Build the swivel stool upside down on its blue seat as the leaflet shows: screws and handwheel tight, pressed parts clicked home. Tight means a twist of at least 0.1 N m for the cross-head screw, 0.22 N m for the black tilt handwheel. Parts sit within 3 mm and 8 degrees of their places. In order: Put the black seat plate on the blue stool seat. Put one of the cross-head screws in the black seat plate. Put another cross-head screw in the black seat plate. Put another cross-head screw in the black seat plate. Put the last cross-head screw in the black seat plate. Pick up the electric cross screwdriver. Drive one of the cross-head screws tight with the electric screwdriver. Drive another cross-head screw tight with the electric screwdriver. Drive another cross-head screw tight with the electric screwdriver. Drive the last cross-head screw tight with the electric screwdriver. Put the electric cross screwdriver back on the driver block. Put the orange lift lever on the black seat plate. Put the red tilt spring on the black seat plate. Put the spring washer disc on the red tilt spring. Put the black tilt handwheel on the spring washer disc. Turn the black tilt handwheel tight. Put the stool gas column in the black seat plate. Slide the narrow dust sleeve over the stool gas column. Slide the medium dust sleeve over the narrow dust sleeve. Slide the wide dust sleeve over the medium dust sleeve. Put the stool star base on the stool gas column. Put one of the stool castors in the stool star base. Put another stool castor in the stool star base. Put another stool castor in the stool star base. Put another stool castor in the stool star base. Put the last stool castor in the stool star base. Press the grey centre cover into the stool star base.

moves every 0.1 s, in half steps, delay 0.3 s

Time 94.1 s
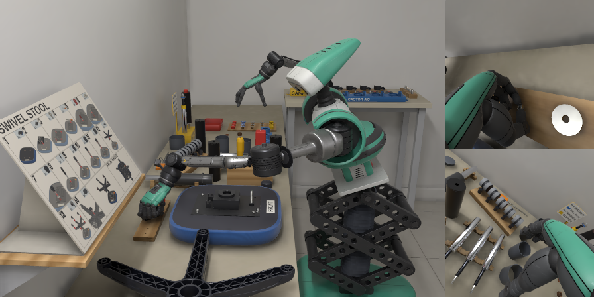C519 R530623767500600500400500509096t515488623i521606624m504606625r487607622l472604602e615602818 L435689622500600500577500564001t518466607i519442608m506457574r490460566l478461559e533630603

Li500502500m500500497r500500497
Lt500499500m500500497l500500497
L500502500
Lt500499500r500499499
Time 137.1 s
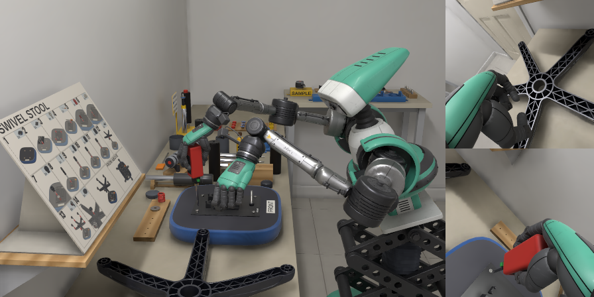C519 R476633606501600500401501484033t501523622i523568625m506575626r485573622l472568609e553609672 L501635528493600502558502582011t518471606i517435608m507457574r490460566l479461559e584618499

R497508492
R498510495
R499508497
R500508500
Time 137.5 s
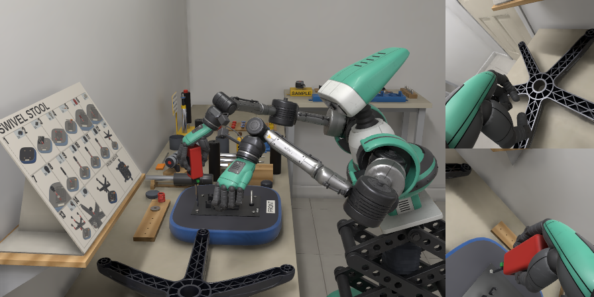C519 R476634605501600500401501484033t501523622i523568625m506575626r485573622l472568609e553609672 L501635528493600502558503582011t518471606i517435608m507457574r490460566l479461559e584618499

R502508501
R502510501
R502510501
R502512501t514544482
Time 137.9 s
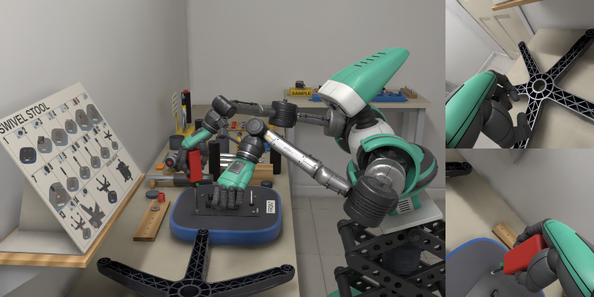C519 R475637604501600500401501483033t501523622i523568625m506575626r485573622l472568609e553610671 L501635528493600502558502582011t518471606i517435608m507457574r490460566l479461559e584618499

hold
hold
hold
hold
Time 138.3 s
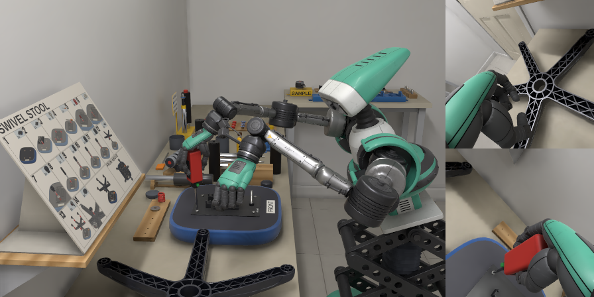C519 R476637604500600500401500483033t500523622i523568625m506575626r486574622l472568609e553611672 L502635528493600502558503582011t518471606i517435608m507457574r490460566l479461559e584618499

hold
hold
hold
hold
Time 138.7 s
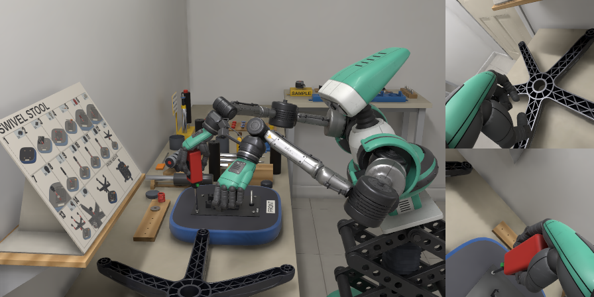C519 R476637604500600500401500483033t500523622i523568625m506575626r486574622l472568609e553611672 L502635528493600502558503582011t518471606i517435608m507457574r490460566l479461559e584618499

hold
Rt516544482m498482495
hold
hold
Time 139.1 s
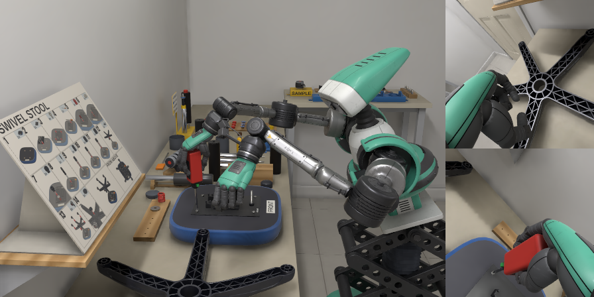C519 R476637604500600500401500483033t500523622i523568625m506575626r486574622l472568609e553611672 L502635528493600502558503582011t518471606i517435608m507457574r490460566l479461559e584618499

hold
hold
hold
hold
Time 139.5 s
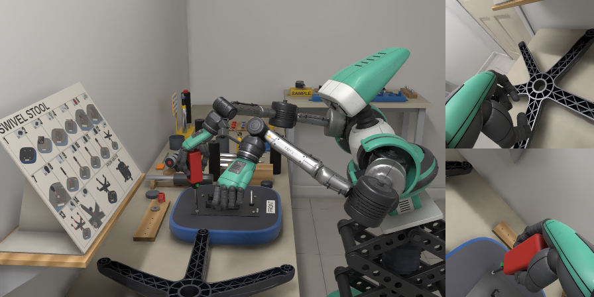C519 R476638604500600500401500483033t502523622i523568625m506575626r486573622l472568609e553611672 L502635528493600502558503582011t518471606i517435608m507457574r490460566l479461559e584618499

R500510500
hold
hold
R499510502
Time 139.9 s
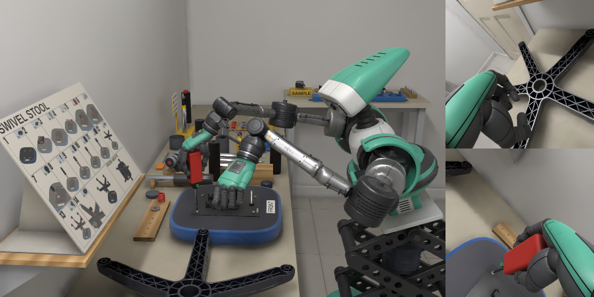C519 R476638604500600500401500483033t502523622i523568625m506575626r486573622l472568609e553611672 L502635528493600502558503582011t518471606i517435608m507457574r490460566l479461559e584618499

hold
hold
hold
hold
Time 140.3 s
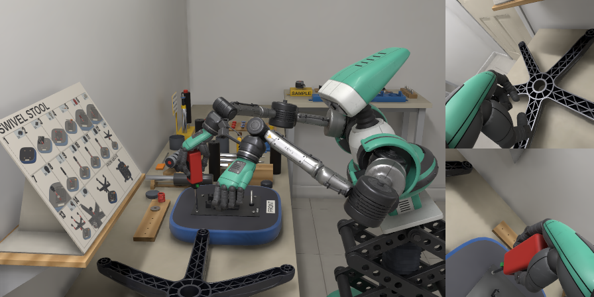C519 R476638604500600501401500483033t502523622i523568625m506575626r486573622l472568609e553611672 L502635528493600502558503582011t518471606i517435608m507457574r490460566l479461559e584618499

R499510502
hold
R502510501
hold
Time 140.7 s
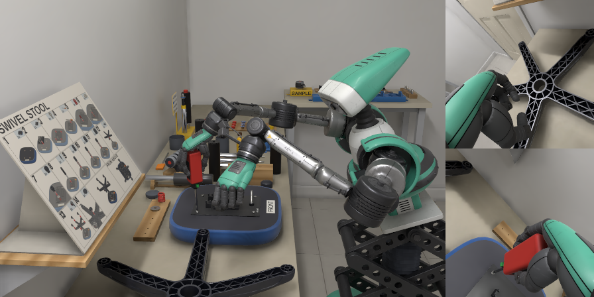C519 R476638604500600500401500483033t502523622i523568625m506575626r486573622l472568609e553611672 L502635528493600502558503582011t518471606i517435608m507457574r490460566l479461559e584618499

R499510502
R499510502
R500510500
hold
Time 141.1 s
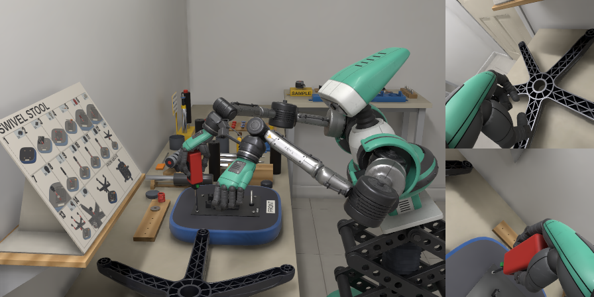C519 R476638604500600500401500483034t502523622i523568625m506575626r486573622l472568609e553611672 L502635528493600502558503582011t518471606i517435608m507457574r490460566l479461559e584618499

hold
hold
hold
R500510500
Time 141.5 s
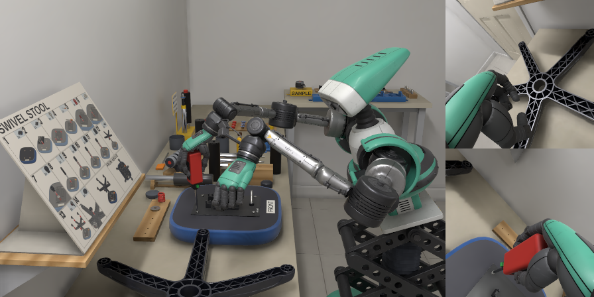C519 R476638604500600500401500483034t502523622i523568625m506575626r486573622l472568609e553611672 L502635528493600502558503582011t518471606i517435608m507457574r490460566l479461559e584618499

hold
hold
hold
hold
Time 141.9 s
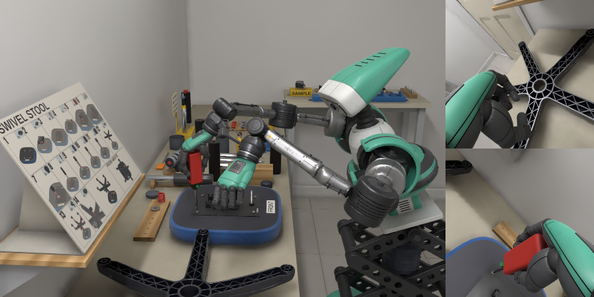C519 R476638604500600500401500483034t502523622i523568625m506575626r486573622l472568609e553611672 L502635528493600502558503582011t518471606i517435608m507457574r490460566l479461559e584618499

R500510500
hold
hold
R499510502
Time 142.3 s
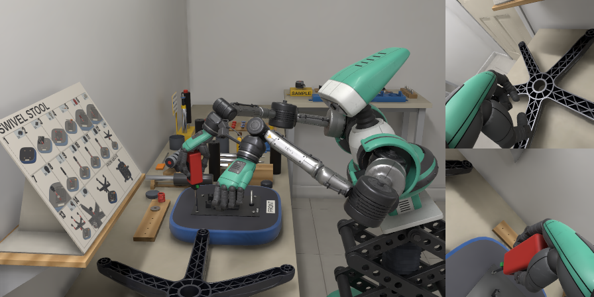C519 R476638604500600500401500483034t502523622i523568625m506575626r486573622l472568609e553611672 L502635528493600502558503582011t518471606i517435608m507457574r490460566l479461559e584618499

hold
hold
R500510500
hold
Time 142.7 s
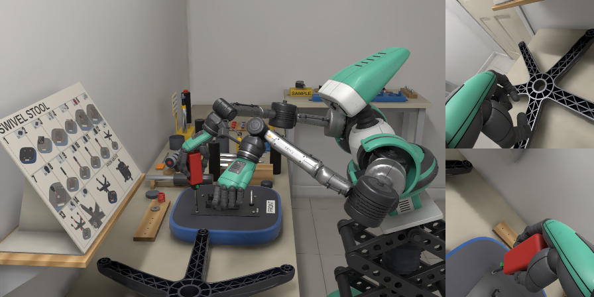C519 R476639604500600500401500483034t502523622i523568625m506575626r486573622l472568609e553612672 L502635528493600502558503582011t518471606i517435608m507457574r490460566l479461559e584618499

hold
Rt527543484i497483493m498482494r502489497
Rt530543484
Rt531544484r502490498
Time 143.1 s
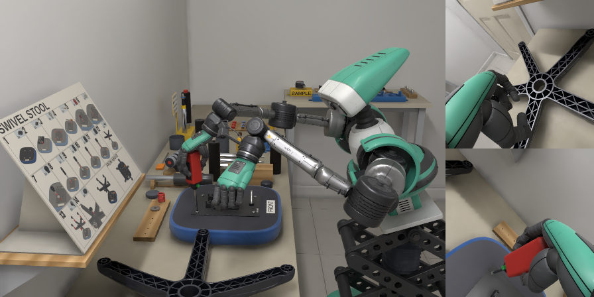C519 R475639605500600500402500482029t490524619i523563624m507574626r487576622l472568609e553612672 L501635528493600502558503582011t518471606i517435608m507457574r490460566l479461559e584618499

R503508499
R503504499t533544483r501491498
R503492499e503486493
R503480499t534545482e506476492
Re506476492
R503480499500498500500t534546481m497482494
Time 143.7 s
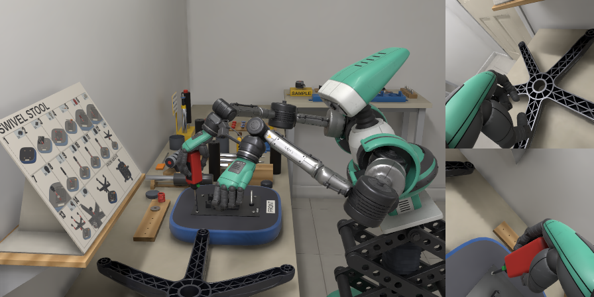C519 R475639605500600500402500481030t491524620i521564624m508574625r487577622l472568609e553612673 L502635528493600502558503582011t518471606i517435608m507457574r490460566l479461559e584618499

R504480500500474500500
R503482499502458501500t524545482m497483494r501494499
R504482497501462503500
R502484496501474503500i499478492r502494499
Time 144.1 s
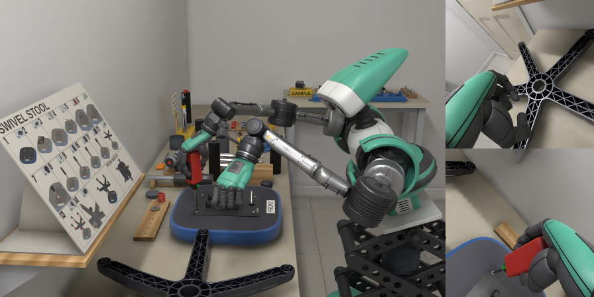C519 R475639605501600500402501479031t494523621i521565624m508574626r487576621l472568609e553610673 L501635528493600502558502582011t518471606i517435608m507457574r490460566l479461559e584618499

R503492499502480501500
R502502501500480500500t514545481i498475491
R499502502500480500500
R499498502500482500500t511545481m499482494
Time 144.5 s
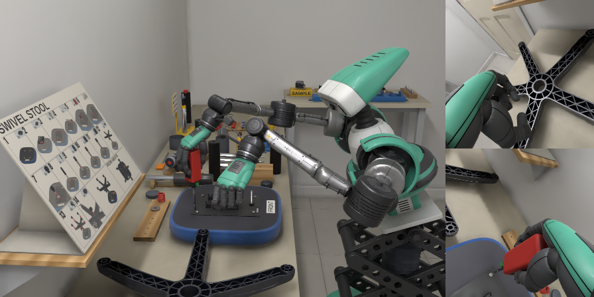C519 R476636605500600500412500453034t502523623i522569625m506575626r485574621l472568609e553611675 L501635528493600502558503582011t518471606i517435608m507457574r490460566l479461559e584618499

hold
hold
R503498499
R502498501500500500500t512544481r503494499
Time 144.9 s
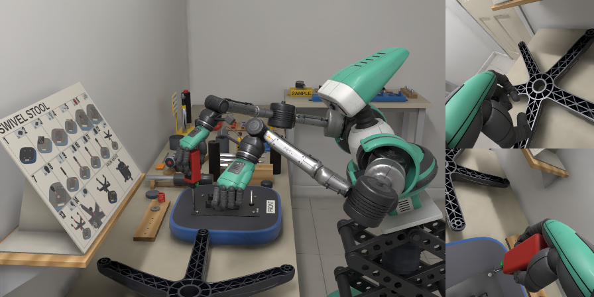C519 R475637605501600500419501441034t503523623i521569625m506575626r485573621l472568609e553613675 L501635528493600502558502582011t518471606i517435608m507457574r490460566l479461559e584618499

R502492501
R502478501
R510466498t512543482r503493499
R533466496500508500500
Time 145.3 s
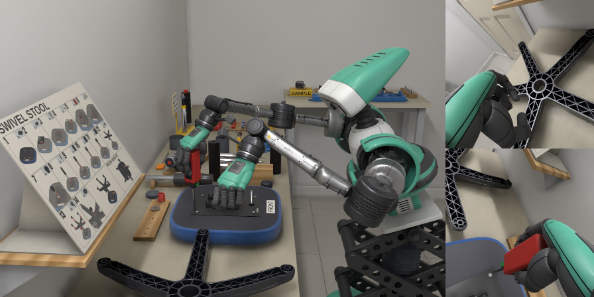C519 R476637605501600500420501440034t501523622i521569625m506575626r485574622l472568609e553613675 L501635528493600502558502582011t518471606i517435608m507457574r490460566l479461559e584618499

R560474495500518500500e505484545
R582484495499524502500e507484559
R596490493500526500500e509484551
R602494491500528500500e510486540
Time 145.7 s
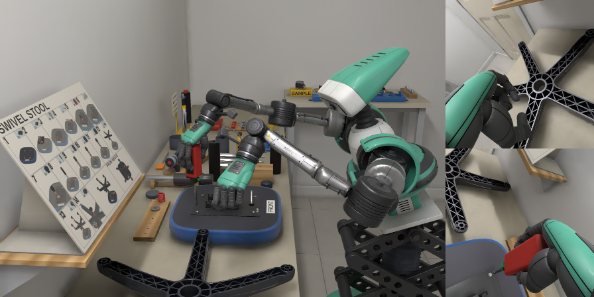C519 R478632604501600500419501442033t498523621i521568625m506575626r485575622l472568609e553611676 L501635528493600502558502582011t518471606i517435608m507457574r490460566l479461559e584618499

R603496489500530500500e509482527
R603498489501530498500e509476513
R597496491501528498500
R588498493501526498500
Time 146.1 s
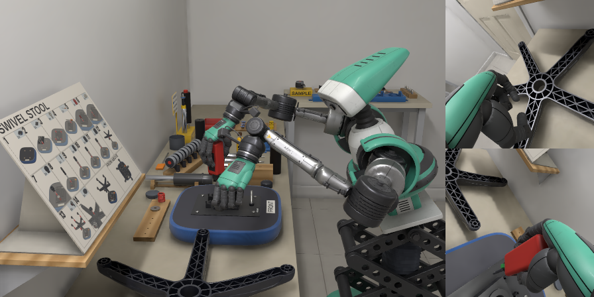C519 R498630603500600499409500458033t497523621i521568625m506575626r485575622l472568609e555608687 L501635528493600502558502582011t518471606i517435608m507457574r490460566l479461559e584618499

R570502493501520498500
R540512495501510498500
R514518498
R502512501t514542483i499477491r503491498
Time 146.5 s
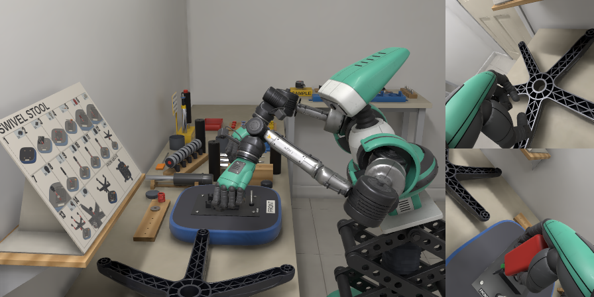C519 R518630601500600499402500478033t497523621i521568625m506575626r485575622l472568609e556603689 L502635528493600502558502582011t518471606i517435608m507457574r490460566l479461559e584618499

R500502500
hold
hold
R503498499
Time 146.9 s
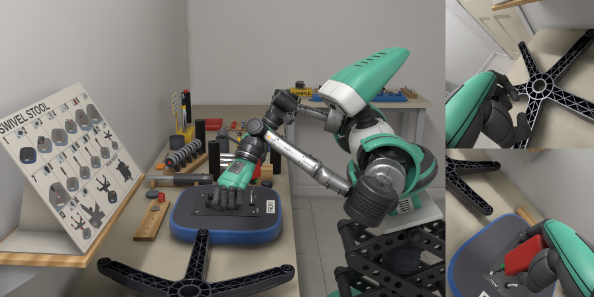C519 R523634601500600499402500482033t497523621i521568625m506575626r485575622l472568609e556604689 L501635528493600502558502582011t518471606i517435608m507457574r490460566l479461559e584618499

R505502494
R507508490
R505510494
R503508499
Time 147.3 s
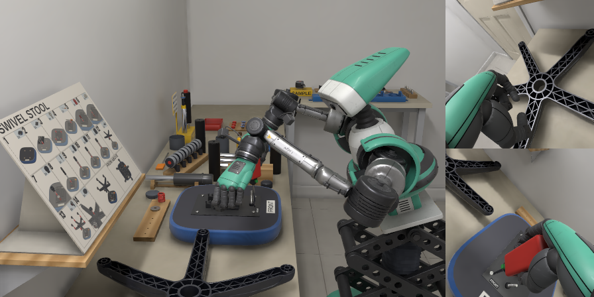C519 R523634601501600499402500482032t496524621i521567625m506575626r485575622l472568609e556604689 L501635528493600502558502582011t518471606i517435608m507457574r490460566l479461559e584618499

R502508501
R500510500
R500510500
R502508501
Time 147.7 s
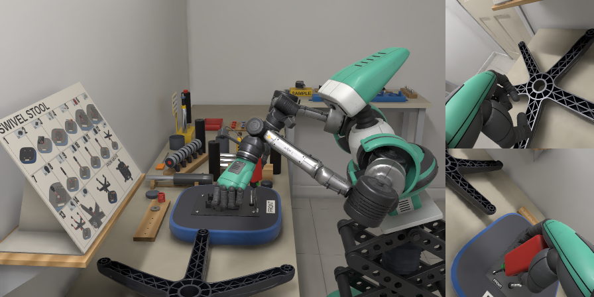C519 R524636599501600500402500482032t496524621i521567625m506575626r485575622l472568609e555605688 L501635528493600502558502582011t518471606i517435608m507457574r490460566l479461559e584618499

R502508501
R502508501
R500508500
R500510500
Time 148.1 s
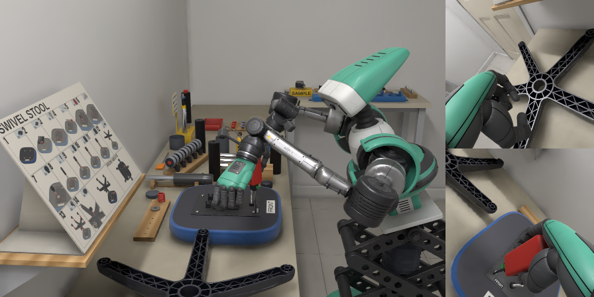C519 R524639599501600500402501482032t496524621i521567625m506575626r485575622l472568609e555606688 L501635528493600502558502582011t518471606i517435608m507457574r490460566l479461559e584618499

hold
Rt518542484i499479492r503491498
hold
hold
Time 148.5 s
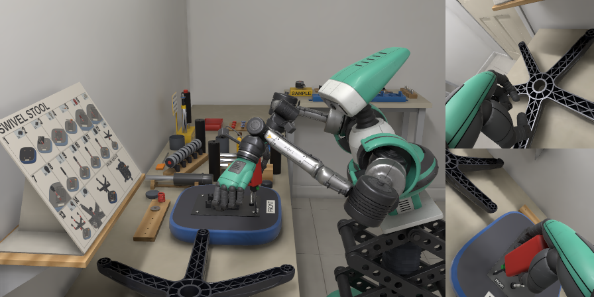C519 R524640599500600499402500482031t494524620i521566624m506574626r486575622l472568609e555607688 L502635528493600502558503582011t518471606i517435608m507457574r490460566l479461559e584618499

hold
hold
hold
Rt518543484
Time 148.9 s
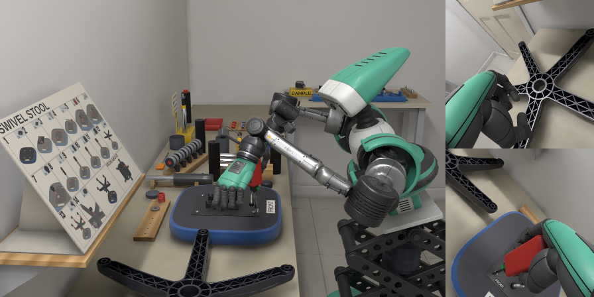C519 R524640599500600499402500482032t495523621i521566624m506574626r486575622l472568609e555607688 L502635528493600502558503582011t518471606i517435608m507457574r490460566l479461559e584618499

hold
hold
hold
hold
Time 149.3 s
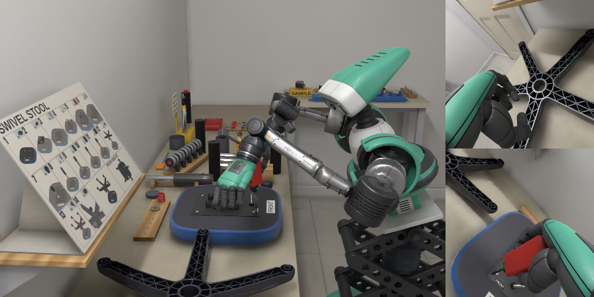C519 R524640599500600499402500482032t495523621i522566624m506574626r486575622l472568609e555607688 L502635528493600502558503582011t518471606i517435608m507457574r490460566l479461559e584618499

hold
hold
R501508503t519543484
hold
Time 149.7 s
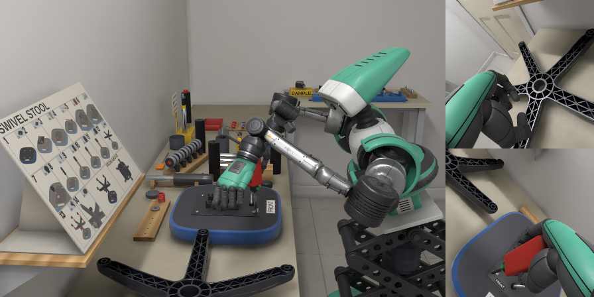C519 R524640599500600499402500482032t496523621i522566624m506574626r486575622l472568609e555607688 L502635528493600502558503582011t518471606i517435608m507457574r490460566l479461559e584618499

R501510503
hold
hold
hold
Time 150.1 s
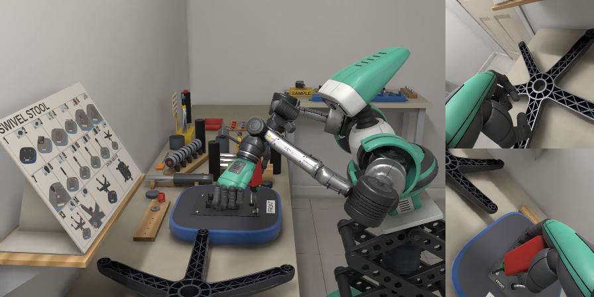C519 R524639599500600498402500482032t497523621i522566624m506574626r486575622l472568609e555607688 L502635528493600502558503582011t518471606i517435608m507457574r490460566l479461559e584618499

hold
R501508503
hold
R501510503
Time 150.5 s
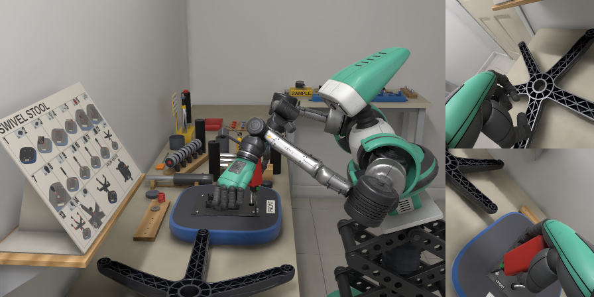C519 R524639599500600498402500482032t497523621i522567624m506574626r486575622l472568609e555607688 L502635528493600502558503582011t518471606i517435608m507457574r490460566l479461559e584618499

hold
hold
hold
hold
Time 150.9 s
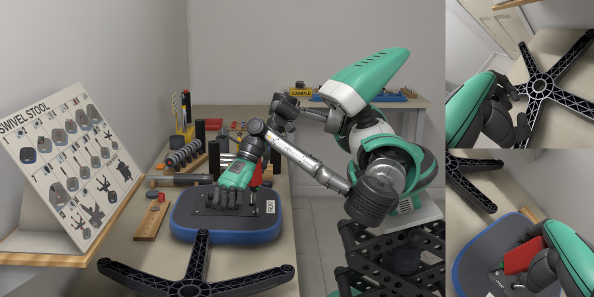C519 R524639599500600498402500482033t498523621i522567624m506574626r486574622l472568609e555607689 L502635528493600502558503582011t518471606i517435608m507457574r490460566l479461559e584618499

hold
hold
Rt515544483m499483495
hold
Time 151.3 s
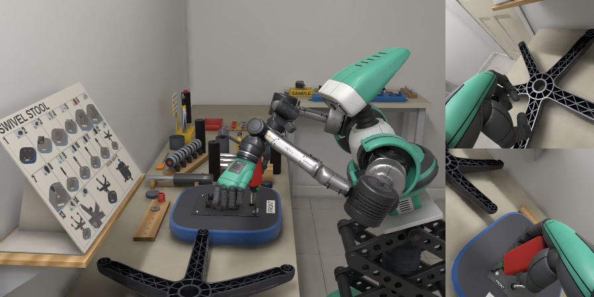C519 R524639599500600498402499482033t498522622i522567624m506574626r486574622l472568609e555607689 L502635528493600502558503582011t518471606i517435608m507457574r490460566l479461559e584618499

R502508501
hold
R501510503
R501510503
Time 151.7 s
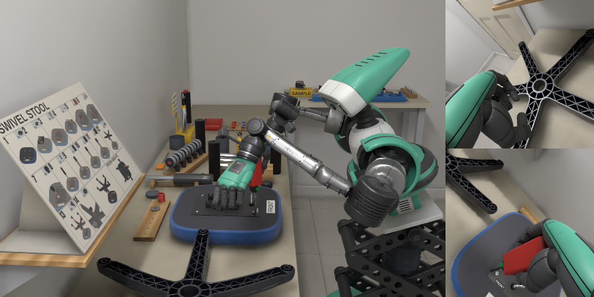C519 R524639599500600498402499482033t498522622i522567624m507574626r486574621l472568609e555607689 L502635528493600502558503582011t518471606i517435608m507457574r490460566l479461559e584618499

hold
hold
hold
hold
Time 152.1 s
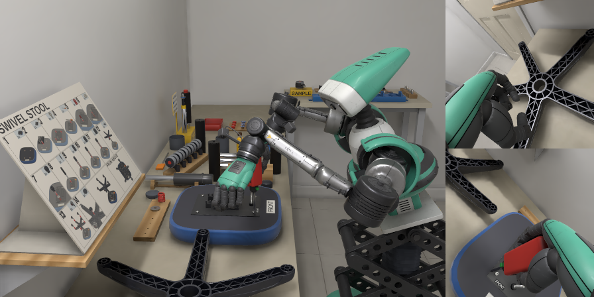C519 R524639599499600499402499482033t498522622i522567624m507574626r486574621l472568609e555607689 L502635528493600502558503582011t518471606i517435608m507457574r490460566l479461559e584618499

hold
hold
hold
hold
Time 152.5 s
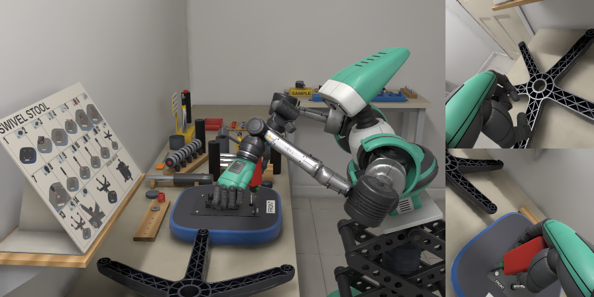C519 R524639599499600499402499482033t498523622i522567624m507574626r486574621l472568609e555607689 L502635528493600502558503582011t518471606i517435608m507457574r490460566l479461559e584618499

hold
hold
hold
hold
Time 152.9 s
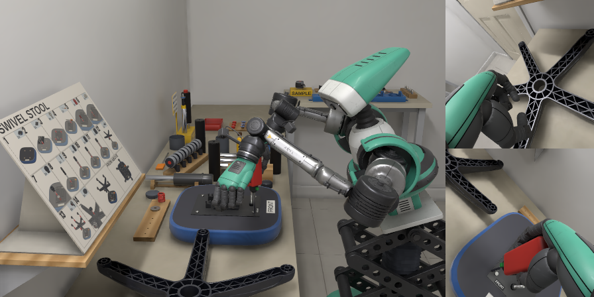C519 R524639599499600499402499482033t498523622i522567624m507574626r486574621l472568609e555607688 L502635528493600502558503582011t518471606i517435608m507457574r490460566l479461559e584618499

hold
hold
Rt514544483r503492498
hold
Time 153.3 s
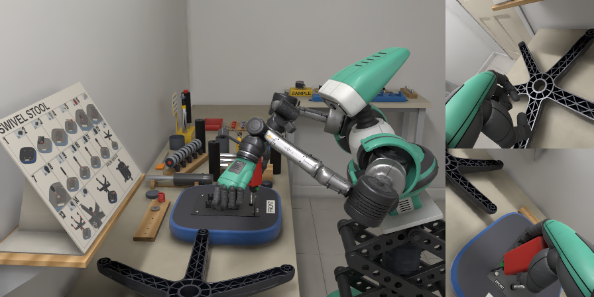C519 R524639599499600499402499482033t498523622i522567624m507574626r486574621l472568609e555607688 L502635528493600502558503582011t518471606i517435608m507457574r490460566l479461559e584618499

hold
hold
hold
hold
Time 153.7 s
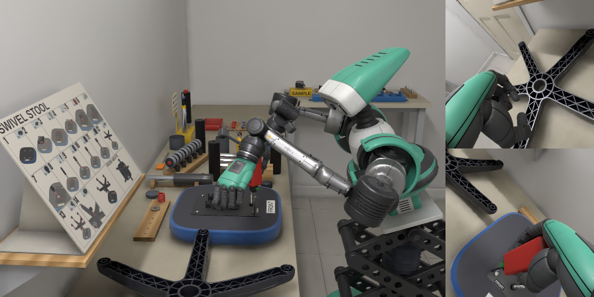C519 R524639599499600499402499482032t497523621i522566624m507574626r486575621l472568609e555607688 L502635528493600502558503582011t518471606i517435608m507457574r490460566l479461559e584618499

hold
hold
hold
hold
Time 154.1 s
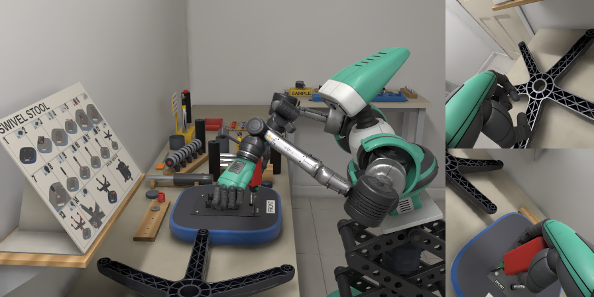C519 R524639599499600499402499482032t497523621i522566624m507574626r486575621l472568609e555607688 L502635528493600502558503582011t518471606i517435608m507457574r490460566l479461559e584618499

hold
hold
hold
hold
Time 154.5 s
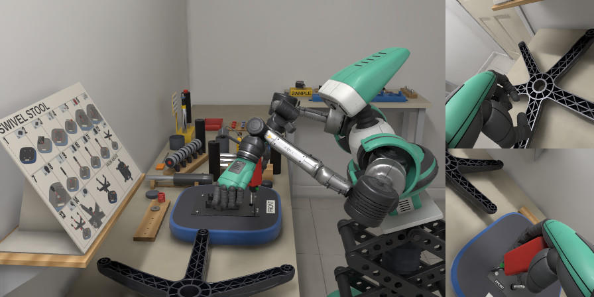C519 R524639599499600499402499482032t497523621i522566624m507574626r486575621l472568609e555607688 L502635528493600502558503582011t518471606i517435608m507457574r490460566l479461559e584618499

hold
R502510501
Rt517543484r503492498
hold
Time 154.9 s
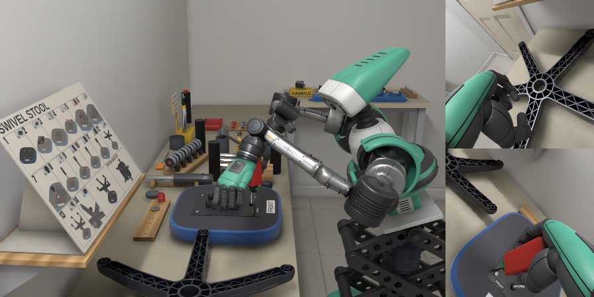C519 R524639599499600499402499482032t497523621i522566624m507574626r486575621l472568609e555607688 L502635528493600502558503582011t518471606i517435608m507457574r490460566l479461559e584618499

hold
hold
hold
hold
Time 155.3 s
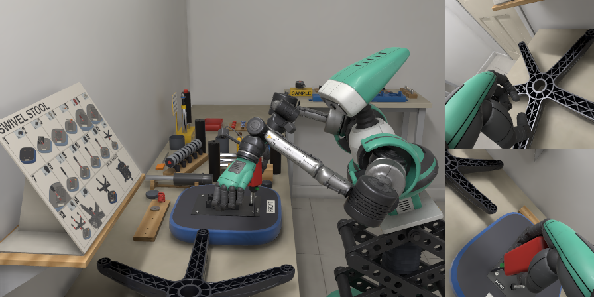C519 R524639599499600499402499482032t497522621i522566624m507574626r487575621l472568609e555607688 L502635528493600502558503582011t518471606i517435608m507457574r490460566l479461559e584618499

hold
hold
hold
hold
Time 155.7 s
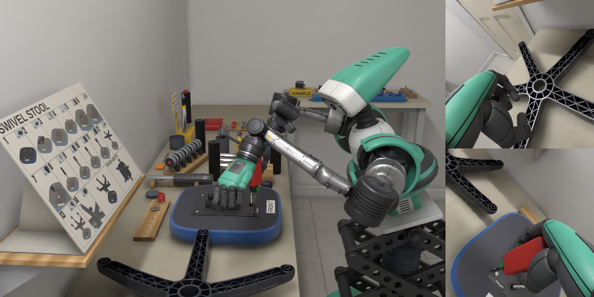C519 R524639599499600499402499482033t498522621i522566624m507574626r487574621l472568609e555607688 L502635528493600502558503582011t518471606i517435608m507457574r490460566l479461559e584618499

hold
hold
hold
hold
